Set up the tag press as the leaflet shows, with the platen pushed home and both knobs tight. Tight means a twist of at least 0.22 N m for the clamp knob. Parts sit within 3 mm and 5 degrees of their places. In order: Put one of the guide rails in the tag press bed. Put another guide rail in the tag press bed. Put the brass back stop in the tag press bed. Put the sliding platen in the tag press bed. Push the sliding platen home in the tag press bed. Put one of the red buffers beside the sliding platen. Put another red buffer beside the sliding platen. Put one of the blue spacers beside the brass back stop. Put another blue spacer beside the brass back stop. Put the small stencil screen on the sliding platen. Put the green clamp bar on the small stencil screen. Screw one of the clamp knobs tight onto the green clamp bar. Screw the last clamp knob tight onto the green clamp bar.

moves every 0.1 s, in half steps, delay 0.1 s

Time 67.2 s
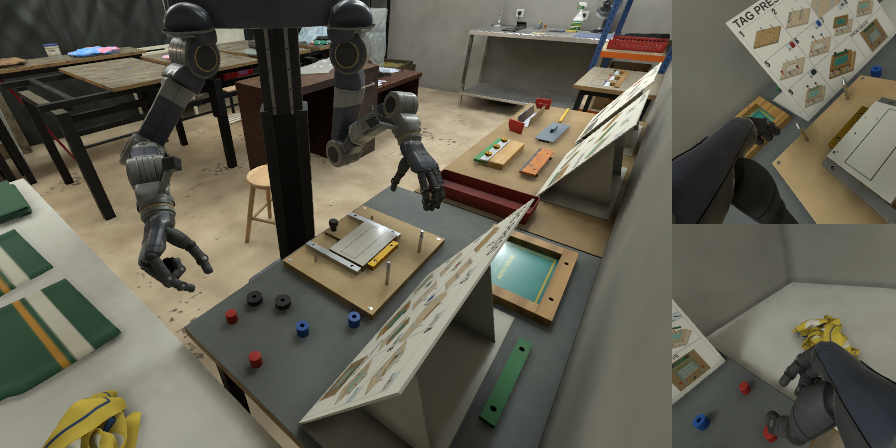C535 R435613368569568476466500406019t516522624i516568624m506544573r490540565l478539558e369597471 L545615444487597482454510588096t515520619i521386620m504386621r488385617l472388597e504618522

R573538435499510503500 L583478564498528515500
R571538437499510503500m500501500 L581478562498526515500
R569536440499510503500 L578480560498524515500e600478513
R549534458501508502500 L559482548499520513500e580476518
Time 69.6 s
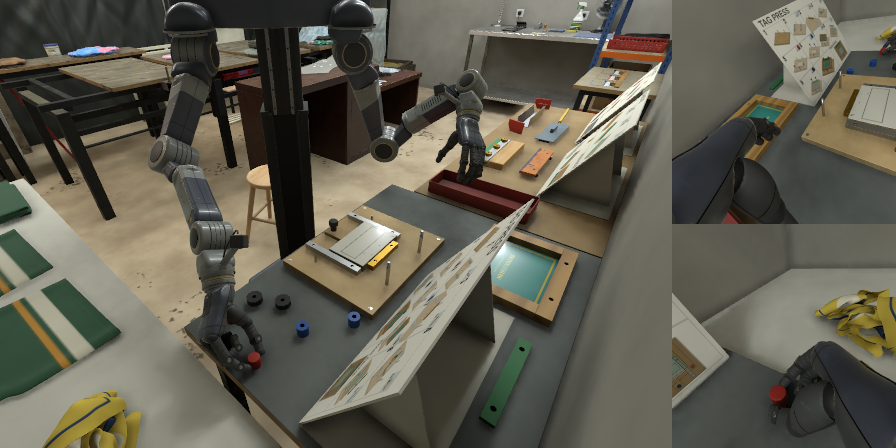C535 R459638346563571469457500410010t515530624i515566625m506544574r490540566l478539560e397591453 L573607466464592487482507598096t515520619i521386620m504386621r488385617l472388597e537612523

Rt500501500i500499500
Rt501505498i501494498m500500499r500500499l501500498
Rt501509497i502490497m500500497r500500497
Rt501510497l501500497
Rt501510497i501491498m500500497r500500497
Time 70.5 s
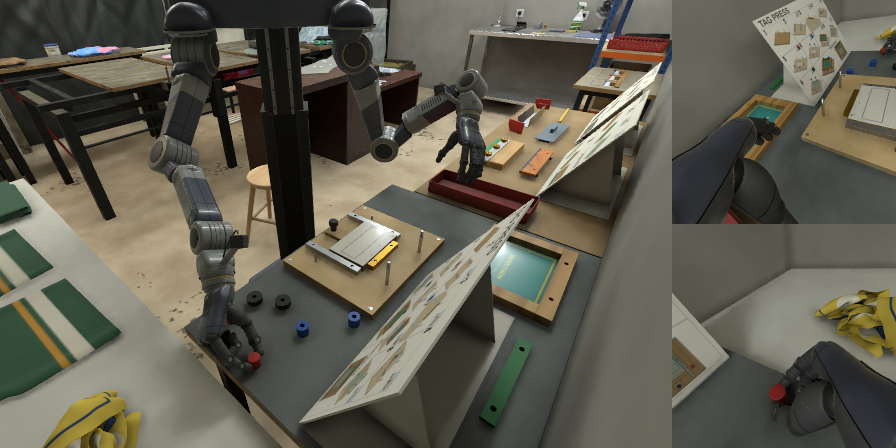C535 R459638346563571469457500410006t515533624i515564625m506544569r490540561l479540556e397591453 L573607466464592487482507598096t515520619i521386620m504386621r488385617l472388597e537612523

Rt501511497i502489497m500500497l500501498
Rm500500497r500501497l500501498
Ri502489497m500500497l500501498
R499492506t501512497i501488497l500501498
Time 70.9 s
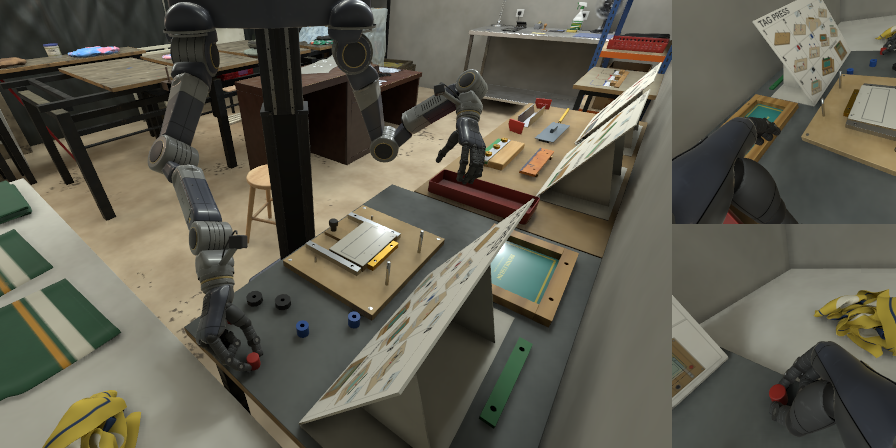C535 R459638346563571469457500410006t515533624i516564625m507544565r490540558l479540553e397591452 L573607466464592487482507598096t515520619i521386620m504386621r488385617l472388597e537612523

R501476509500498500500m500501498r499501499e485494498
R507466522500492500500t501512496i502488496l500501499
R517470550499480498500i502487496r499502499
R527482577502470499500t501513496
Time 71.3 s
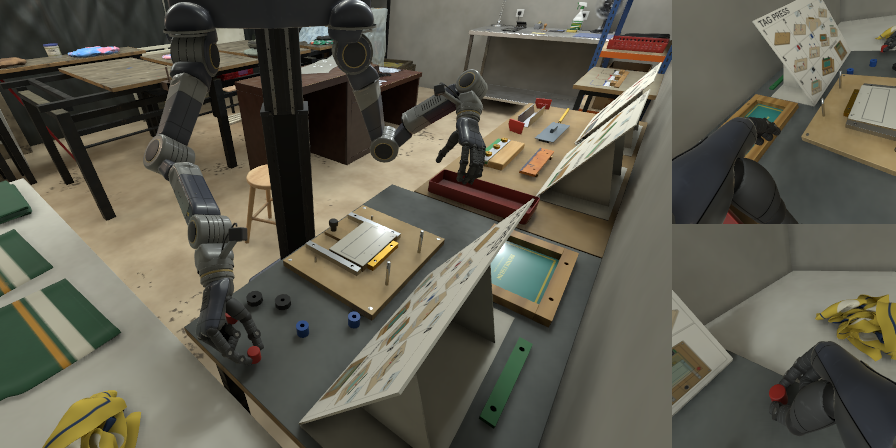C535 R460634348564571471459499409006t515533624i515564625m507545563r490542556l478542551e394590453 L573607466464592487482507598096t515520619i521386620m504386621r488385617l472388597e537612523

R532488589500468500500
R534490592500466500500e457512525
R535492594502464499500e458502519
R536490591502464499500e463500516
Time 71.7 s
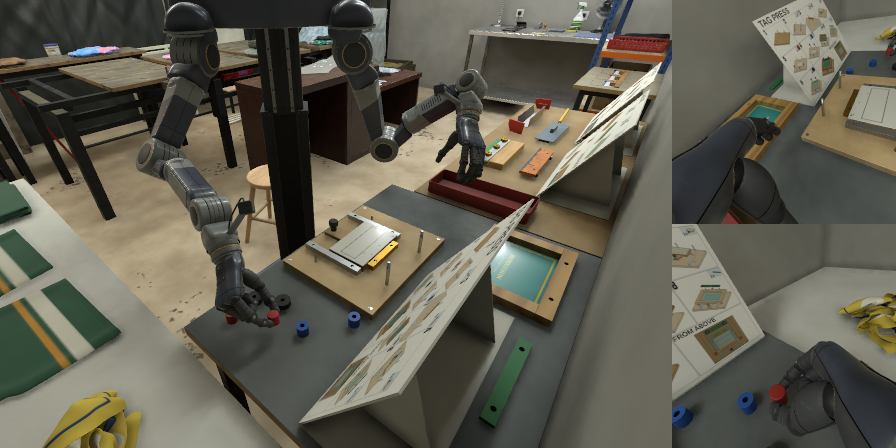C535 R467631367569571486480499402006t515533624i515563625m507545562r490543556l478542551e384595459 L573607466464592487482507598096t515520619i521386620m504386621r488385617l472388597e537612523

R536490591500466500500e468498513
R536490591500466500500
R536490591500464500500
R535490589502464499500
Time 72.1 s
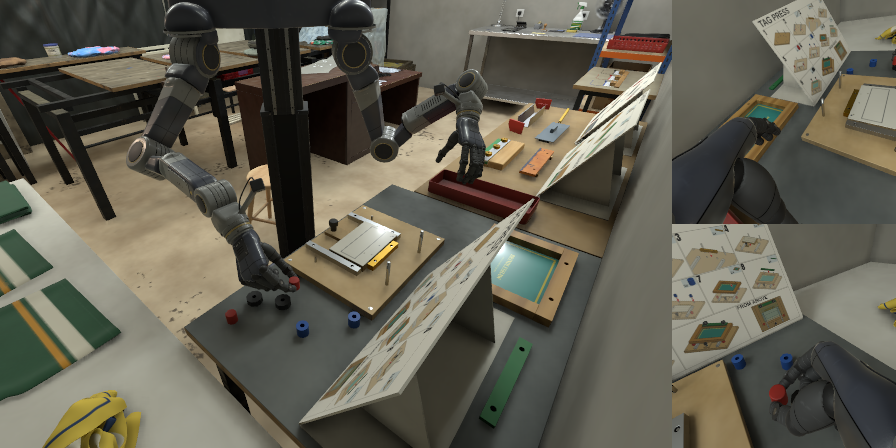C535 R475629387570571503505499400006t515533624i515563625m507545562r490543556l478542551e377595463 L573607466464592487482507598096t515520619i521386620m504386621r488385617l472388597e537612523

R533490586502468499500
R530494574500472500500e489490497
R519504549500480500500
R509508525500490500500
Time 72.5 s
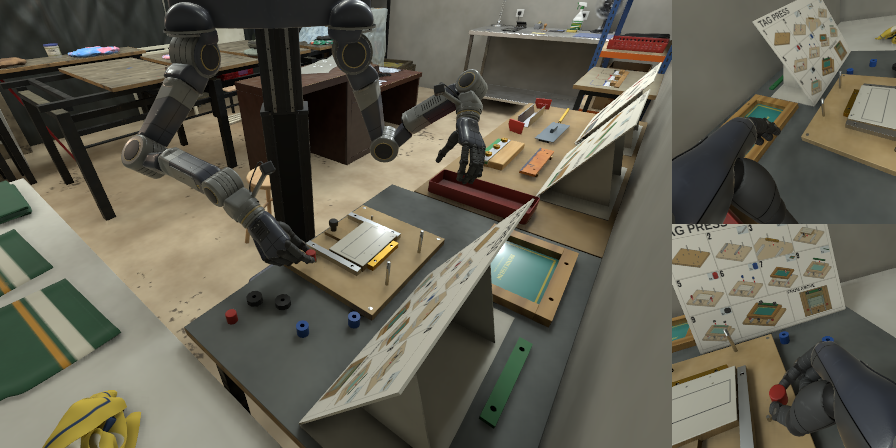C535 R482627405568571520529500404006t515533624i515563625m507545562r489543556l478542551e374595464 L573607466464592487482507598096t515520619i521386620m504386621r488385617l472388597e537612523

R502506511
R499502506502498499500
hold
R498498501
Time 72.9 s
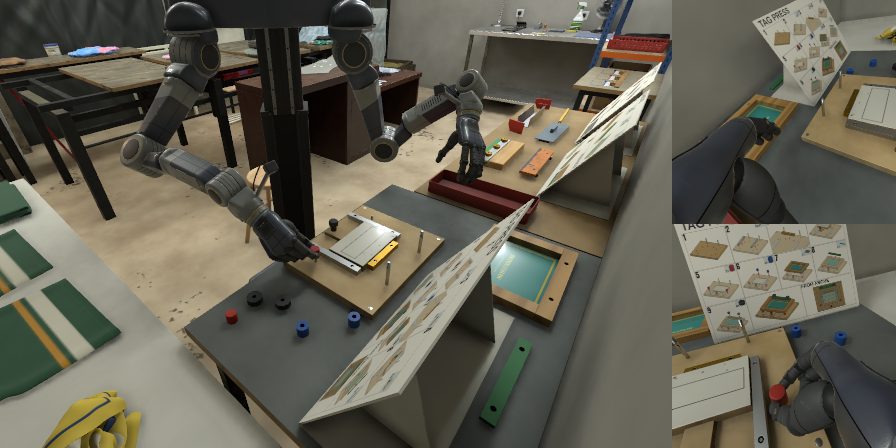C535 R483629409567571524533500406006t515533624i515563625m507545562r490543556l478542551e374594464 L573607466464592487482507598096t515520619i521386620m504386621r488385617l472388597e537612523

R498500501
R498504501502500496500
R499508503505500492500
R498510504
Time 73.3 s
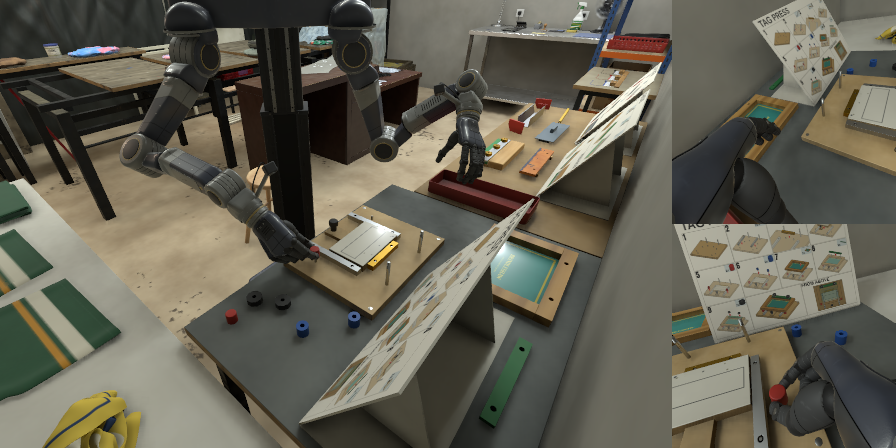C535 R483629409567570525534501406006t515533624i515563625m507545562r490543556l478542551e374594465 L573607466464592487482507598096t515520619i521386620m504386621r488385617l472388597e537612523

R497510502
R498510501
R498510501
R498510501502500499500
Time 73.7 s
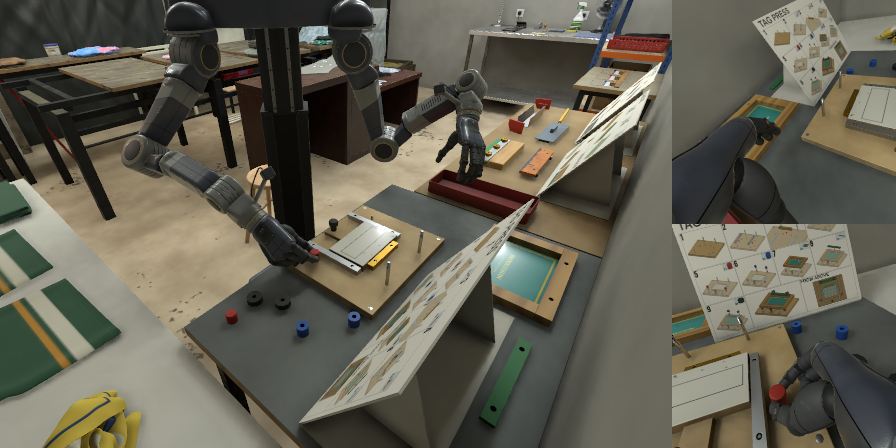C535 R483632409569568525533501406006t515533624i515563625m507545562r490543556l478542551e374595466 L573607466464592487482507598096t515520619i521386620m504386621r488385617l472388597e537612523

R498510501
R499510503
hold
hold
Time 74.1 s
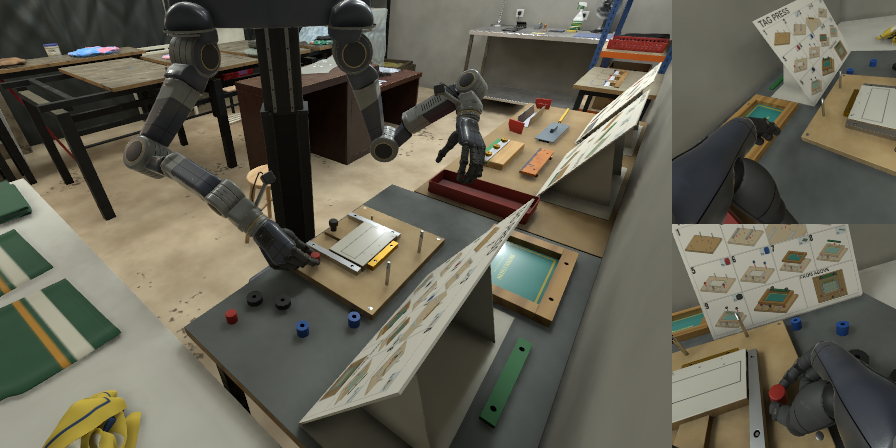C535 R483634409569567526533502406006t515533624i515563625m507545562r490543556l478542551e375596466 L573607466464592487482507598096t515520619i521386620m504386621r488385617l472388597e537612523

hold
Lm500503500
Lt500498502i498503502m500520500r500514503l500502501
Lt500495503i496506503m500554486r500549496l502528511
Lt500492504i495507503m501563464r502570471l505560500
Li496506502m502547459r502556452l507568471
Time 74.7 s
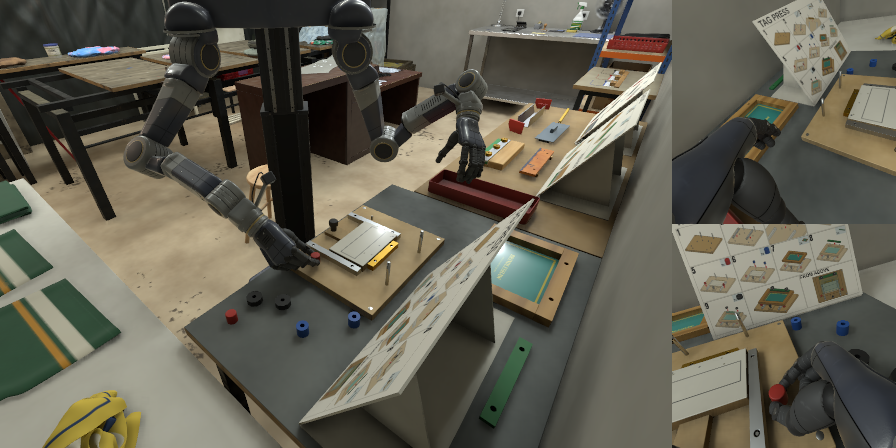C535 R483634409569567526533502406006t515533624i515563625m507545562r489543556l478542551e375596466 L573607466464592487482507598096t515519620i519389621m504409620r488403620l472395601e537612523

Lr502527458l505544453
Lr501506478l502515464
L498498501m501502493l501501487
Lm500500495l501500498
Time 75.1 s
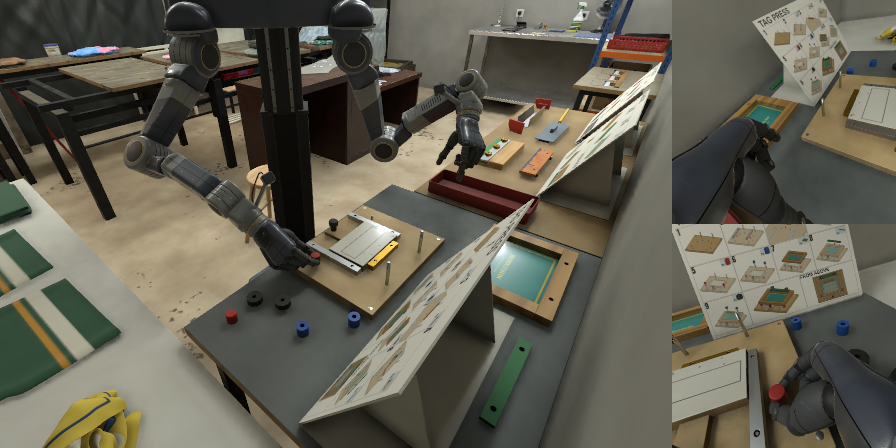C535 R483634409569567526533502406006t515533624i515563625m507545562r489543556l478542551e375596466 L573607466464592487482507598072t515512623i515394623m506456580r490460572l478462564e537612523

Rt500511497i502489497 Lt500496501i500504501m500500496r500500495l501499497
Rt500505499i501495499 L486500492t500485501i500517502l500499497
R498500501t500499500i500501500 L468504480499500503500t500483502i500518502
Rt500498500i500502500 L446508463499502506500t500486501i500515501
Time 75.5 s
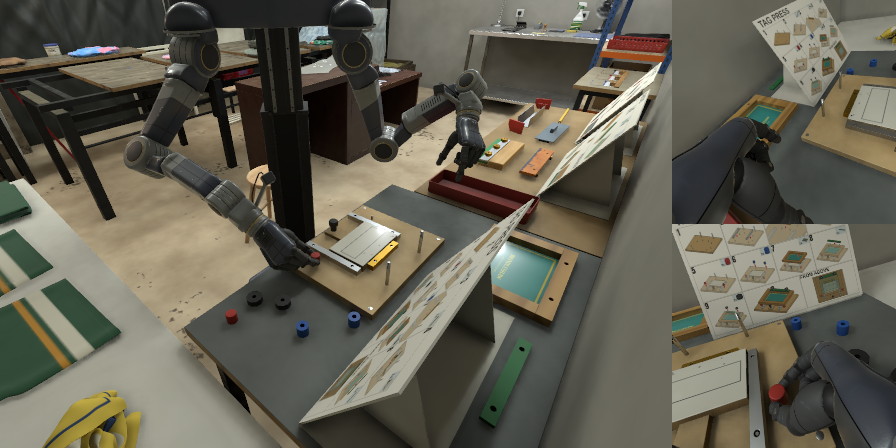C535 R483634409569567526533502406007t515532624i516563625m507545562r490543556l478542551e375596466 L572607465464592487482507598064t515507624i515400625m506456575r490460567l479461560e536612523

R498498501t500497500i500503500 L428510449500502507500t500488500i500512500
R497482502t500497500i500504500 L417510439500502507500t500489500i500505500
R492462503t500489500i500509500m500499504r500499502l500499501e487488491 L414512438500502507500t500495500i500504500
R467454500499502498500i500507500m500499506r500498506l501498505e469486503 L412512439500502507500t500496500i500503500
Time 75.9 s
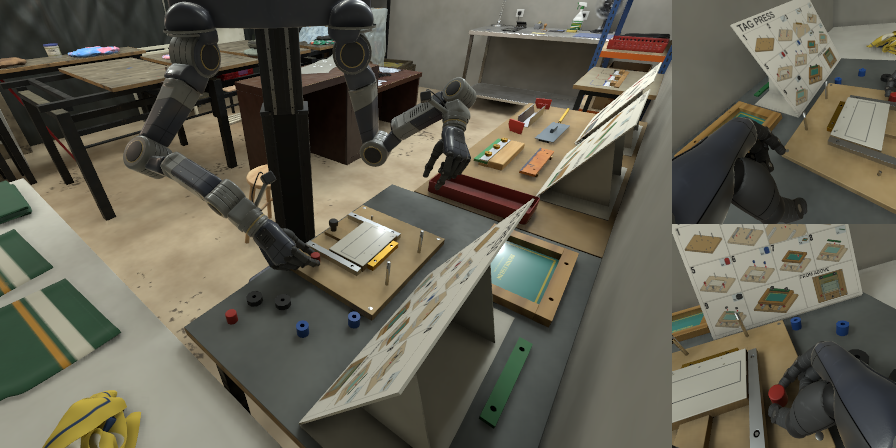C535 R483633409569567526533502406012t515529624i515567625m507545562r490543556l478542551e374596466 L558610454459590487483506598037t515489625i515418625m506456574r490460566l479461560e529615520

R432456498499506498500r500499505l500499503e452490525 L414512438500502507500t500502500i500501500
R408464496501508497500m500500506r500499503l501498505e444494542 L414510438498502508500t500492499i501509499m500500498r500499499l500500499
R398472495501508494500i500501500m500500506r500500502l501499504e445496551 L412510439498502508500t500498500i500502500m501500500r500499500l501500500
R395478495501506494500l501499504e450496555 L414512438500502507500t500490499i501510499m500500499r500499499l500500499
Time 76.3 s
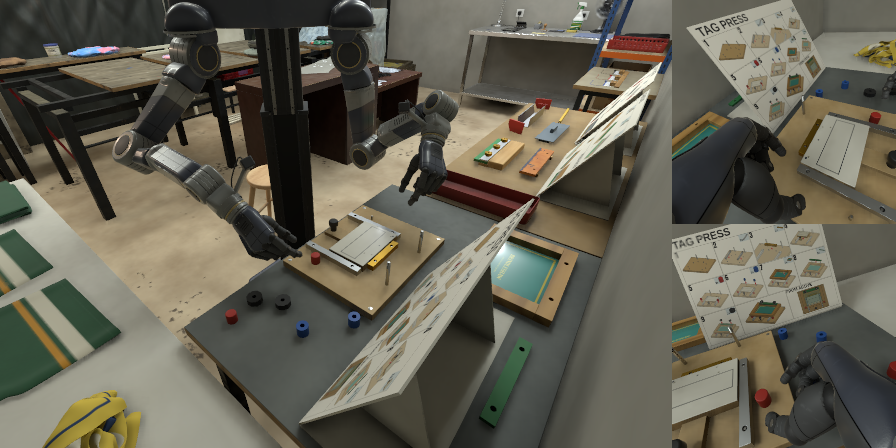C535 R470624408571567523530501404024t515520624i515574625m507544569r490541561l478540555e365594471 L539612440454588488484505599033t515486625i515421625m506456574r490460566l479461559e522617518

R397478494500506496500r500500502e457494555 L416512437500502507500t499502500i499497500m500500501r500500501l500500501
R397478494500508496500m500500501r500500502l500500502e463496554 L417512439498502508500
R397478494502508496500r500500502e468496551 L417514439498502508500
R397478494502508496500r500500502e473496548 L416512437500502507500t500502500
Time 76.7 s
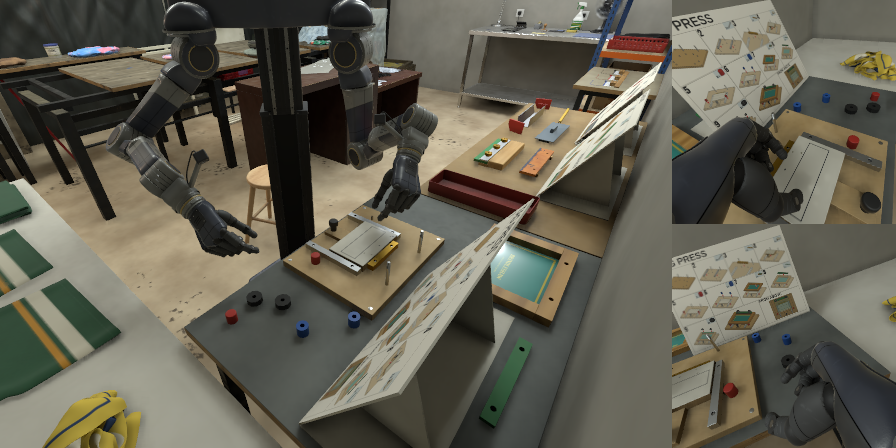C535 R448619406575564518524500403025t515519624i515574625m507544574r490541563l479539559e355593484 L520615426448585490486504599028t515483624i515424625m506456574r490460566l478461560e520617517

R397478494500508496500e478494544 L416512437500502507500
R397480494500506496500r500499501e481494541 L416512437498500508500
R397478494501506497500e482492532 L416512437498500508500
R397478494501508497500e485492528 L417514436500502507500
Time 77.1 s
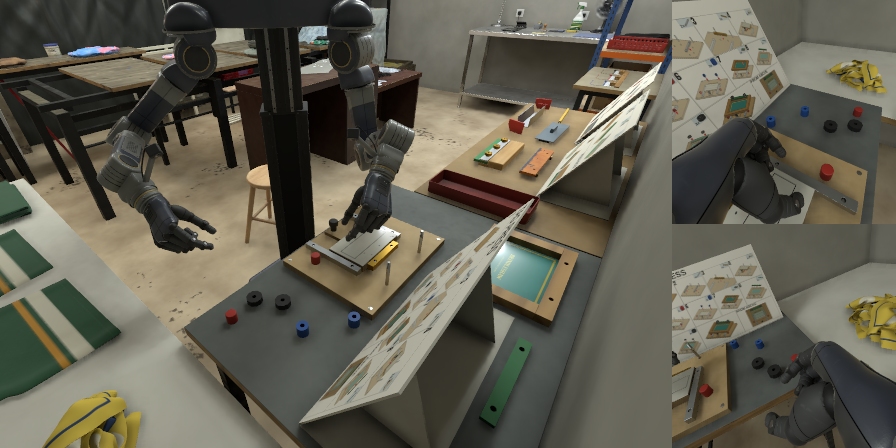C535 R425615404578561514518500402025t515519624i515574625m507544574r490541565l478539560e349592494 L501618412443582491488503599031t515485624i515422625m506456574r490460566l478461560e525616511

R397478494500508496500e486490523 L417514436500502507500
R400478494500508496500e487488517 L419512438498500508500
R405478496500508496500e488486510 L419512438499500510500
R422482497501506497500 L417512436499500510500
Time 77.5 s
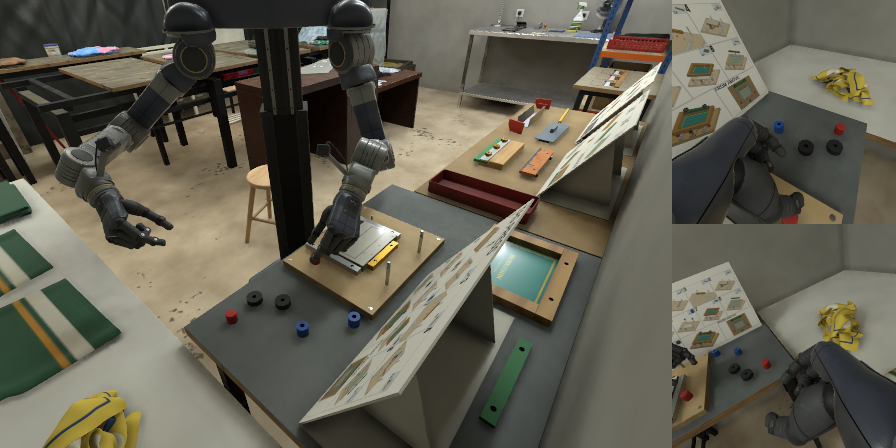C535 R402610402580559509511500401025t515519624i515574625m507544574r490540566l478539560e346590500 L482621398439579492490502599031t515485624i515422625m506456574r490460566l478461560e529612499

R445488499501504497500 L419510435500500507500
R471494499 L419510435500500507500
R491496501 L419510435498500508500
L421512438498500508500
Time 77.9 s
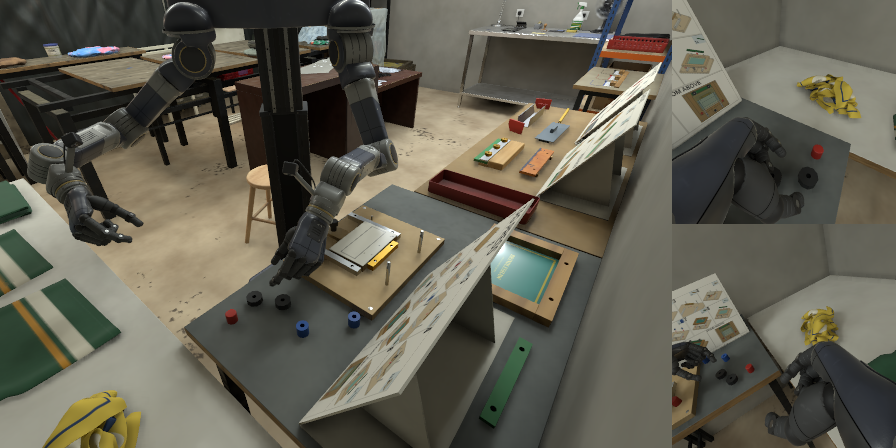C535 R389607401582557506508500400025t515519624i515574625m507544574r490540566l478539560e345588501 L463624384434575494491500600031t515485624i515422625m506456574r490460566l478461560e527606483

L424510439500500507500
L444514452500500507500e466464446
L471520473
L493518488
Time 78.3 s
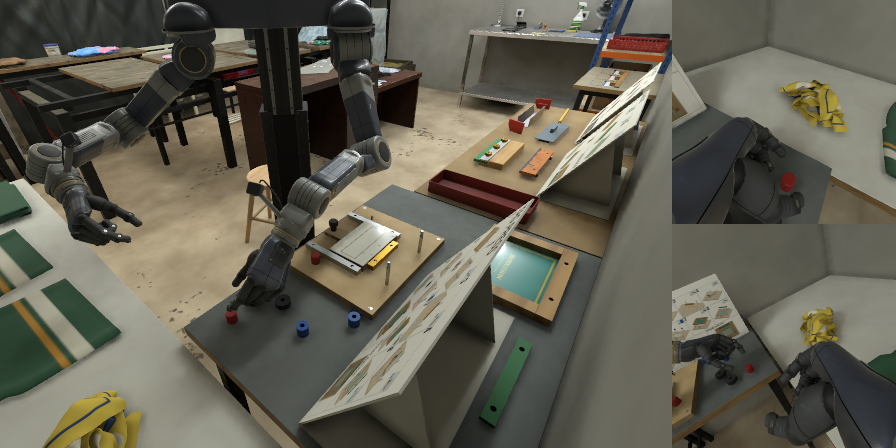C535 R389607401582557506508500400025t515519624i515574625m507544574r490540566l478539560e345588501 L446627372430571495492499600031t515485624i515422625m506456574r490460566l478461560e519598469

hold
hold
hold
hold
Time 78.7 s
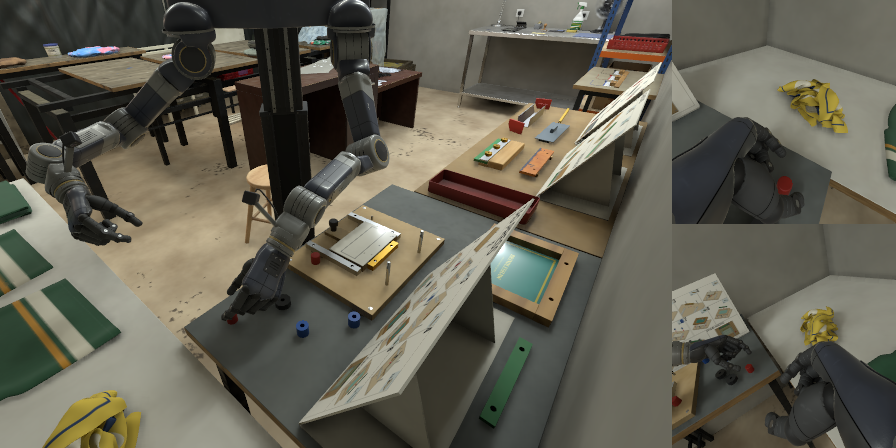C535 R389607401582557506508500400025t515519624i515574625m507544574r490540566l478539560e345588501 L445629370430571494492500600031t515485624i515422625m506456574r490460566l478461560e518597468

hold
hold
R506498501
hold
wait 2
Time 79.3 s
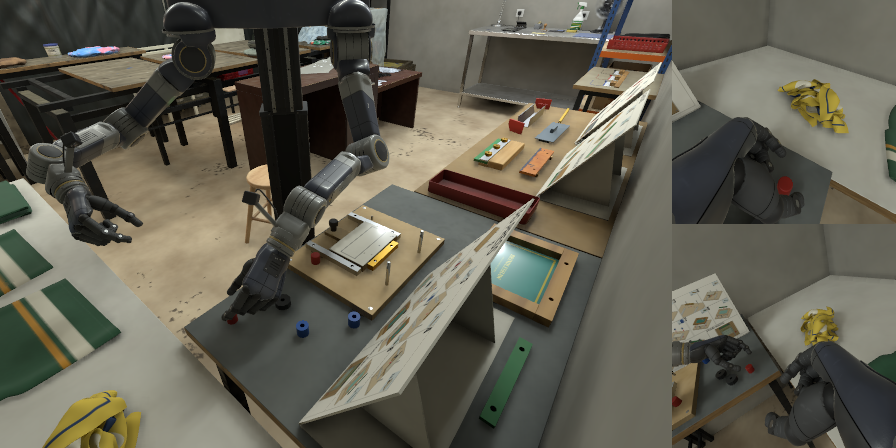C535 R390607400582557507508500400025t515519624i515574625m507544574r490540566l478539560e345588501 L445629370430571494492500600031t515485624i515422625m506456574r490460566l478461560e518597468

L500510504t500495500i500505500
L500522504
L502528503t500495500
L502528503t500496500i500504500
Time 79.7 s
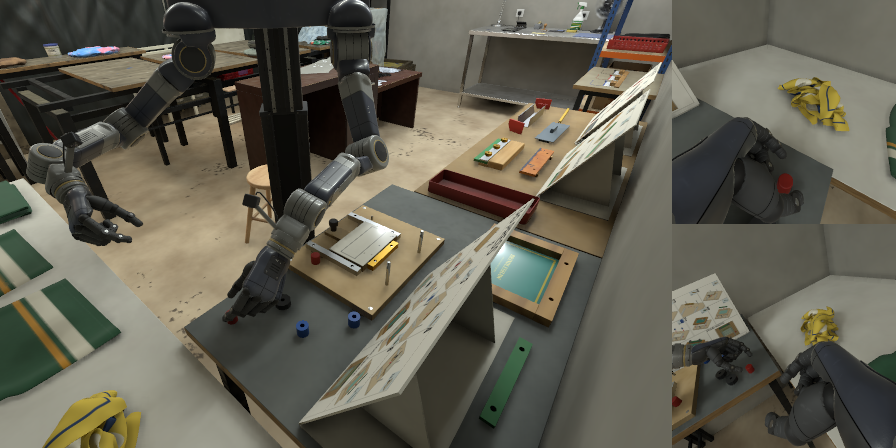C535 R390607400582557507508500400025t515519624i515574625m507544574r490540566l478539560e345588501 L445632370430571494492500600026t515482624i515425625m506456574r490460566l478461560e517598468

L502526503t500496500i500504500
L502520503t500496500i500504500
L501510502t500496500i500504500
L501502502t500496500i500504500
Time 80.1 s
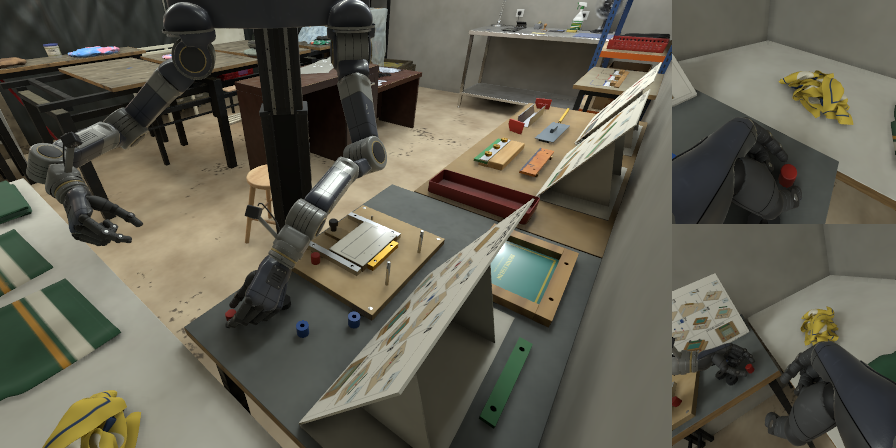C535 R390607400582557507508500400025t515519624i515574625m507544574r490540566l478539560e345588501 L445638370430571494492500600019t515477624i515429625m506456574r490460566l478461560e516599469

Lt500496500i500504500
Lt500496500i500504500
Lt500496500i500504500
Lt500496500i500504500
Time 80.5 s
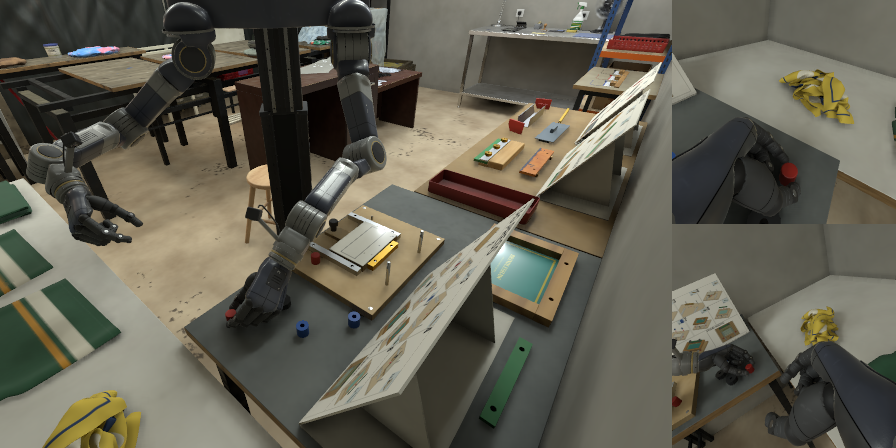C535 R390607400582557507508500400025t515519624i515574625m507544574r490540566l478539560e345588501 L445638370430571494492500600013t515473624i515433625m506456574r490460566l478461560e516599469

Lt500496500i500504500
Lt500500499i500501500
Lt500495498i501505498m500500499r500500499l500500499
Lt501490497i502510497m500500497r500500497l501500497
